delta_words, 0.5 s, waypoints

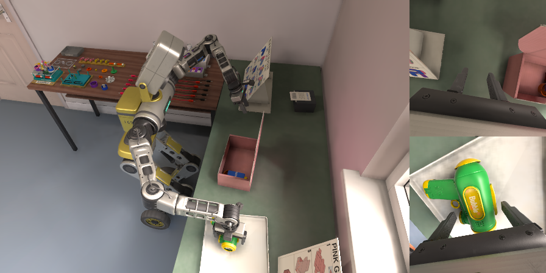R 46 1144 454, -1 100 0, 96 1 -28, 102. L 168 1021 1101, 40 91 -11, -27 1 -96, 44. Base. Camera 1942, -4 75 66, 100 5 0

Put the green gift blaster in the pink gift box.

R down 3 tipaway 0 close 30 L right 0 B500500500
